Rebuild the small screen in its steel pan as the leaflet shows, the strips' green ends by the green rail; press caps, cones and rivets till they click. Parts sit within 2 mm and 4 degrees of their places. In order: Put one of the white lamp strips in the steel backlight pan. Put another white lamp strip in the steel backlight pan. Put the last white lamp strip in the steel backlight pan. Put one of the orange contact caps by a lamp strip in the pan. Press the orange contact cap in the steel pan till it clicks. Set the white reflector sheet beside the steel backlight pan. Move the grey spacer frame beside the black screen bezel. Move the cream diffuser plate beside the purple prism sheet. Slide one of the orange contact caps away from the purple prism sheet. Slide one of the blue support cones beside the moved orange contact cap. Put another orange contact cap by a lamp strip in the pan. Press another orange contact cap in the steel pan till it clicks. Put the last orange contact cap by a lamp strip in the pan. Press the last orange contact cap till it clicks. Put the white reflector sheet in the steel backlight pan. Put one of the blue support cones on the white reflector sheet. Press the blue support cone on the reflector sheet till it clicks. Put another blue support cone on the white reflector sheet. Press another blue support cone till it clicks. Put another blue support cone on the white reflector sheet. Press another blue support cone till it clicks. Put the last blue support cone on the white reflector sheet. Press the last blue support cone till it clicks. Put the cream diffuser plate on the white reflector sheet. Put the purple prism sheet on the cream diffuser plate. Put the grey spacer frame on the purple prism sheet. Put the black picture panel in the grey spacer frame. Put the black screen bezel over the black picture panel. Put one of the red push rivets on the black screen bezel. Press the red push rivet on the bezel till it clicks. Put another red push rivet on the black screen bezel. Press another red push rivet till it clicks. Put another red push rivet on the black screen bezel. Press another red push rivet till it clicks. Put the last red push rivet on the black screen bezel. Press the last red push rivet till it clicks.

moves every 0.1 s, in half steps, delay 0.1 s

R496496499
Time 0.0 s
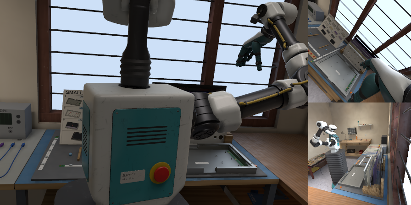C515 R598526516500600500461500592096t515488623i521606624m504606625r487607622l472604602e611530434

R495500503
R486510509500496498500
R468526524498490498500
R448548540497484497500
R430568550497480497500
R408588555497474497500e491560557
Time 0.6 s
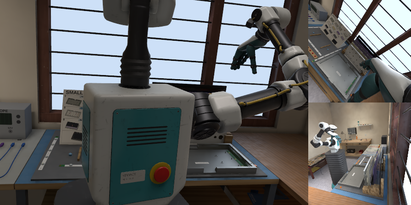C515 R594532520501600499456501590096t515488623i521606624m504606625r487607622l472604602e610532438

R389604555498470500500e487564561
R375616546498466502500e481572559
R364622533499464504500e477588556
R354624519500462508500e472592553
R352618502501462513500
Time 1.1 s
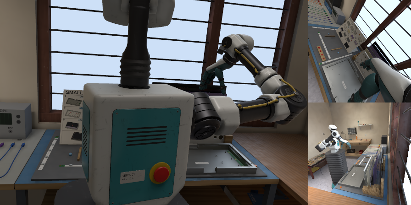C515 R566559532502600497434504575096t515488623i521606624m504606625r487607622l472604602e606550452

R354610486501464515500
R363596472502468517500
R373582464502470519500
R391566457502474519500
R409548459502480517500
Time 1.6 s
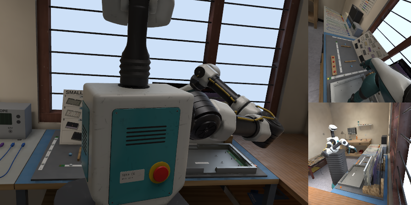C515 R531586528490599496415494552096t515488623i521606624m504606625r487607622l472604602e598574459

R434532467503486513500
R452518475502492511500
R474508486501496506500
R489500493
hold
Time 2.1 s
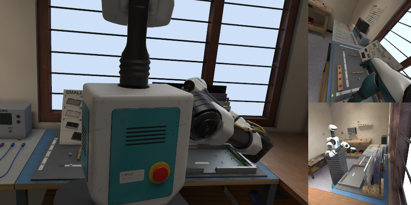C515 R515595520480598496411483542096t515488623i521606624m504606625r487607622l472604602e593586459

hold
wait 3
R497494497
hold
hold
hold
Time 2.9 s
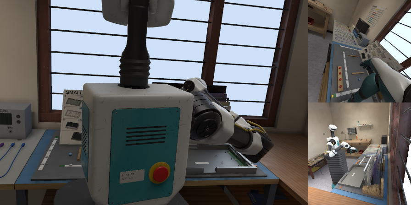C515 R515595520480598496411483541096t515488623i521606624m504606625r487607622l472604602e593586459

hold
Ri498500500m500487500r500495501
Ri496500500m500461491r500472499l501485506
Ri495500500m501444468r501440477l505454502
Rm502454454r502442452l507437477
Ri498500500m502478461r505468448l506454454
Rl504483460
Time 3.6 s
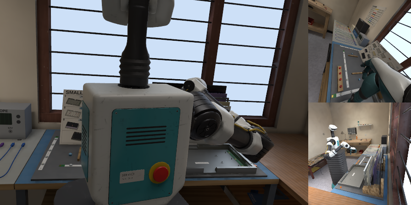C515 R515595520480598496411483541074t515488623i516604624m505549595r488547599l474556603e593586459

Rm500499493r500500489l501499481
Rm500500498l500501494
R492502498500498500500t500509501i500491501r500500499l501500496
R479512502500494498500t500512501i500489501
R464526504501490496500t500513501i500487500
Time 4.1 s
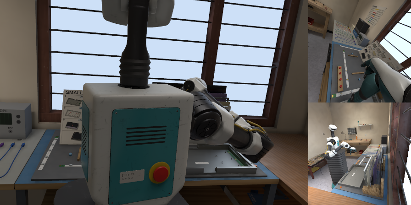C515 R514595520480598496410483541068t515490624i515603625m506544575r490540567l478539561e593586459

R445542508503486495500t500510497i500487490
R432556510504482493500t500511490i500486484
R424564510504480493500t501513483i501489485
R420566509504478493500i501490492
R420568509506478493500t500511491i501489497
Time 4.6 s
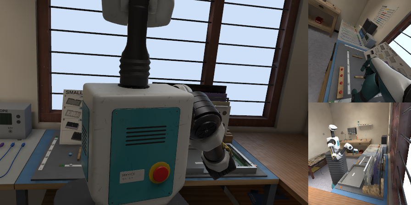C515 R502607522484599495405486529035t516511615i516579610m506544575r490540566l479539560e564609464

R420568509506478493500t501511497i501493499
R421568507504478491500t501510499i501495500
R419568507504478491500t500502499i500497499m500500499
R421568507506478491500t499495500i500499500m500500499
R420566509506478493500t500499500i500498500m500499500
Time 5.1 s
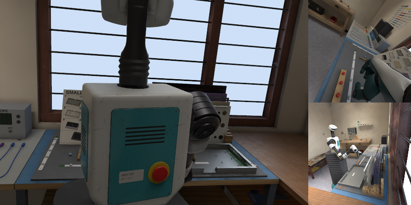C515 R482625525492600496401492509015t517525606i517568608m506544574r490540566l479539560e528618462

R420568509506478493500t501503500m500500501
R422566509506478493500
R427566506506480493500i500497499
R437562507505482495500t501509497i502490496m500500497r500500498l500501498
R456550505505488497500t500501500i500499500m500500499r500500499l500501500
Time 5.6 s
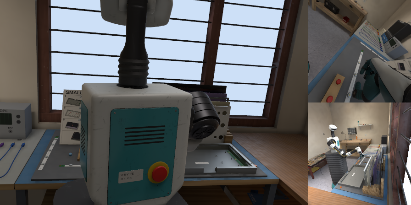C515 R462643527498600498401498490014t517526606i517566607m506543575r490540566l479539560e507614461

R475536503502494498500i500503502m500500501r500500501
R490518500t500497501i499506502m500500502r500500501l500500501
Rt500499501
R498496498
hold
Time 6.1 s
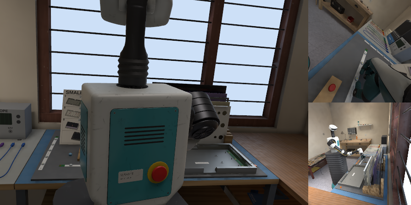C515 R456652528500600499401500484012t518528606i518566608m506543574r490540566l479539560e503611461

hold
hold
R499506496
R499514494
R499518494
R499512496
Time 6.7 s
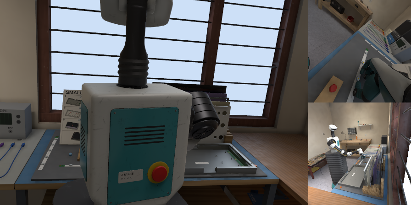C515 R456654528500600500401500484012t518528607i518566608m506543574r490540566l479539560e503612461

R499506496
hold
R500500498t500505500i500496501
hold
Ri500495501
Rt500502500i501495500
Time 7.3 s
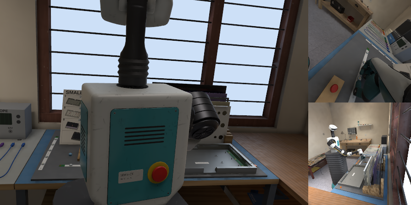C515 R456655528500600500401500484007t518531606i518563608m506543574r490540566l479539560e503612460

Rt500498500i501495500
Rt500496500i501495500
Ri500496500
Rt500500499i499500500
Rt500504499i500499499m500500498r500500499l500500499
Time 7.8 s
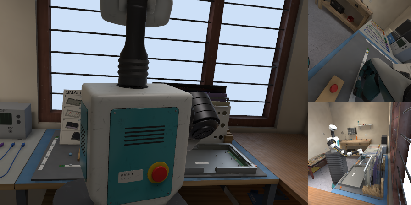C515 R456655528500600500401500484006t518529606i519557607m506543574r490540566l479539560e503612460

Rm500500497r500500497l500500497
Rm500500497
Rt500502500i500498500m500500497r500500497l501500497
Rm500500497r500500497l501501498
Ri500497499m500500497l501501498
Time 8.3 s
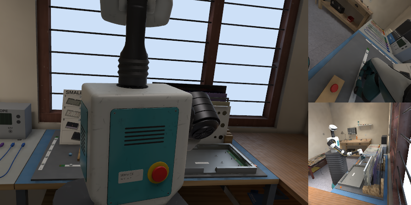C515 R456655528500600500401500484003t518533606i519558607m506544571r490540563l479540557e503612460

Rt500501499m500500497r500501498l500501498
hold
hold
R498492498
R498484498m500501499r499501499
R498478498
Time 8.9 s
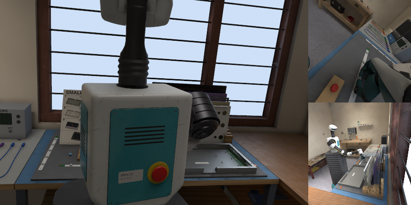C515 R456655528500600500401500484002t518533606i518558607m507544567r490541560l479541554e503612460

R498474498
R501464496
R505450497500502500500
R518436500500510500500
R536432502500518498500
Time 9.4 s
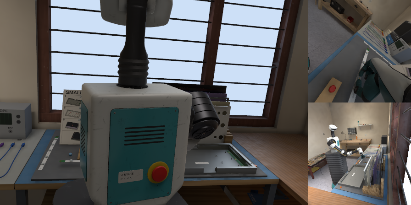C515 R456648528500600500401500485003t518533606i518558607m507545566r490542559l478541554e503612461

R556454504500528498500
R567478505500538500500
R571496505500540500500
R566496506500542500500
R562496506500542500500
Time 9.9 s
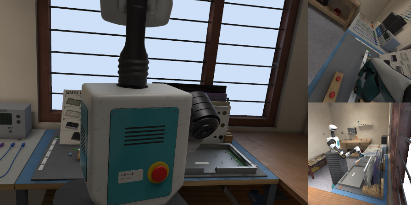C515 R470639529500600500401500510003t518533606i518558607m507545566r490542559l478541554e512617458

R558498505500540500500
R558498505500540500500
R556496504500540500500
R552496503500542500500
R551498503500540500500
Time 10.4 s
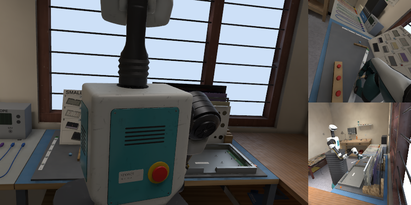C515 R486639531500600500411500545003t518533606i518558607m507545566r490542559l478541554e525623453

R550498505500540498500
R548496505500540498500
R546496504500542498500
R545498502500542500500
R545498502500542500500
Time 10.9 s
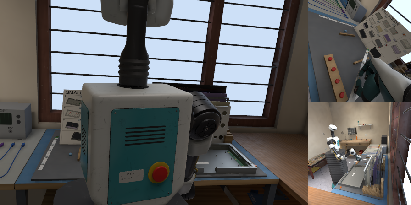C515 R498639533500600500432500573003t518533606i518558607m507545566r490542559l478541554e533626449

R545496502500540500500
R544496504500540498500
R542496503500540498500
R536496502500536498500
R531496501500530500500
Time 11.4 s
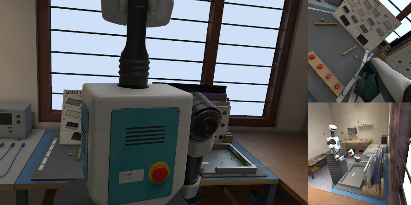C515 R510639534500600500462500593003t518533606i518558607m507545566r490542559l478541554e538628445

R522498501500524500500
R516498500500516498500
R507496497500508498500
R500496498
hold
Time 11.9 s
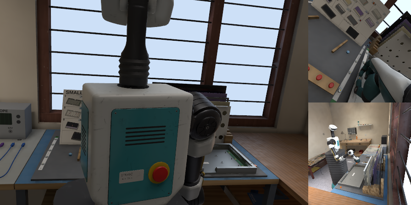C515 R515639535500600500480500598003t518533606i518558607m507545566r490542559l478541554e539628444

hold
hold
R507496497500508500500
R516496500500518500500
R529496500502526500500
R534496502502532500500
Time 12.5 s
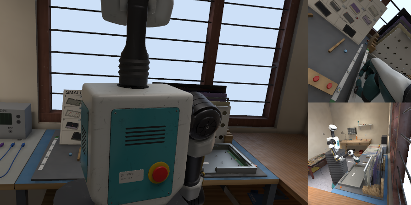C515 R518639535500600500488500599003t518533606i518558607m507545566r490542559l478541554e539628444

R538496502500538500500
R542496503500542500500
R542496503500542498500
R544498504500542498500
R544496504500540500500
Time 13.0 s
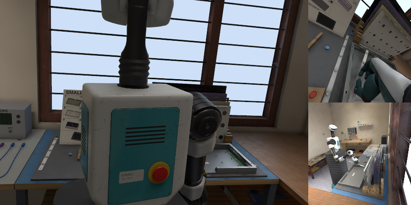C515 R528639536500600500521500598003t518533606i518558607m507545566r490542559l478541554e542628444

R546496504500540500500
R546496504500540500500
R547496502500542498500
R547496502500542498500
R549496503500542498500
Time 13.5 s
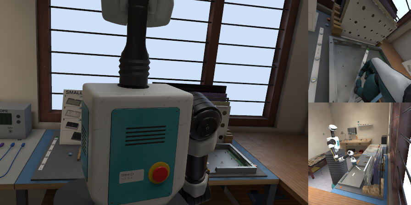C515 R540639538500600500554500584003t518533606i518558607m507545566r490542559l478541554e545626447

R552496505500540500500
R552496505500540500500
R556496504500540500500
R559496503498542500500
R562496506500542500500
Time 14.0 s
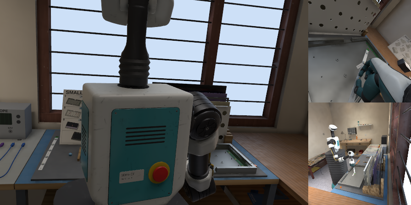C515 R554639539500600500580500559003t518533606i518558607m507545566r490542559l478541554e550623452

R562496506500540498500
R567496505500540498500
R569498505500540500500
R564514506500536500500
R552530503500528500500
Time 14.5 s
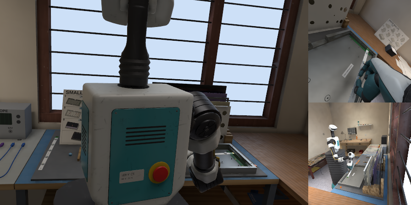C515 R571639541500600500596500528003t518533606i518558607m507545566r490542559l478541554e556617458

R531538501500516500500
R513532499
R502520498500502498500
hold
R498496498
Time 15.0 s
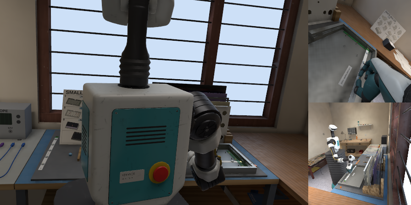C515 R577648542500600500598500517003t518533606i518558607m507545566r490542559l478541554e558616459

hold
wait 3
R498502498498500500500i501496498
R499510496494498499500
R501514496492498498500
R501514496495498497500
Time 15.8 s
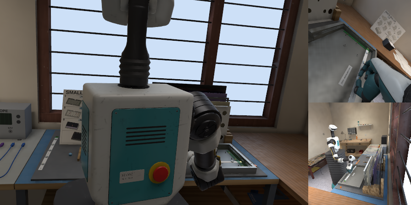C515 R577648542500600499598500517003t518533606i519557607m507545566r490542559l478541554e557616459

R500512498497500497500
R498510498
R498510498
R498510498
hold
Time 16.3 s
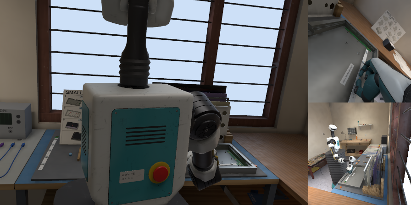C515 R577652542502600495598499518003t518533606i519557607m507545566r490542559l478541554e555616459

hold
hold
hold
hold
R499504496500502500500
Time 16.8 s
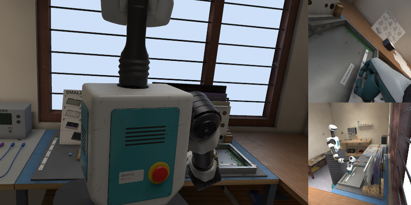C515 R577653542502600495598499518003t518533606i519558607m507545566r490542559l478541554e555616459

R501500496498504500500
R501500496498504500500
hold
hold
hold
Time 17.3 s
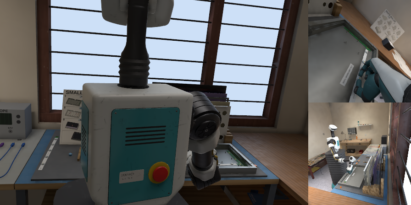C515 R577652542502600495599498516003t518533606i519557607m507545566r490542559l478541554e555616460

hold
R497496495500502500500
R497494495502504500500
R498494498502504500500
R498494498
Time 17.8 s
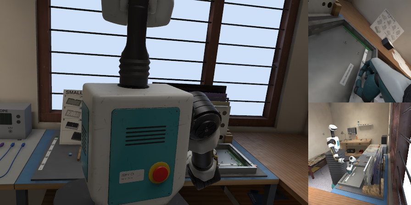C515 R577652542502600495599499515003t518533606i519557607m507545566r490542559l478541554e555616460

hold
hold
hold
R500492498498500500500
R500488498496498499500
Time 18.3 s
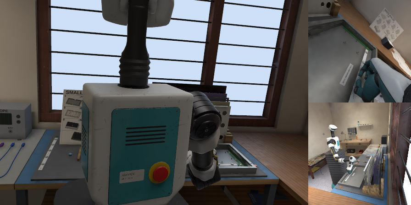C515 R577652542502600495599499514003t518533606i519557607m507545566r490542559l478541554e555616460

R500490500496498499500
hold
R498496498
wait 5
R501496496
hold
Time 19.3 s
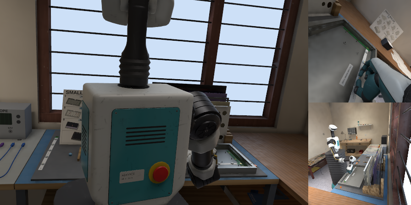C515 R577651542503600493599499515003t518533606i519557607m507545566r490542559l478541554e554615461

hold
hold
R498500498
R498506500502500500500
R498510500502500502500
R498510498
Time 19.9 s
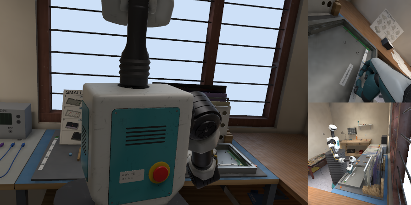C515 R577652542502600494599499515003t518533606i519557607m507545566r490542559l478541554e554616461

hold
hold
R498496498
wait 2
Ri500498499
Rt500501500i500499500
Rt500498500i500502500
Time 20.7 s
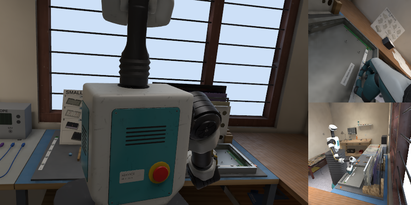C515 R577654542501600494599500515003t518533606i519557607m507545566r490542559l478541554e554616460

Rt500495501i500505500
Rt500493501i499508500m500500502r500500502l500499501
Rt500497500m500499505l500500502
Rm500500505r500501503l500500503
Rm500499505r500500502
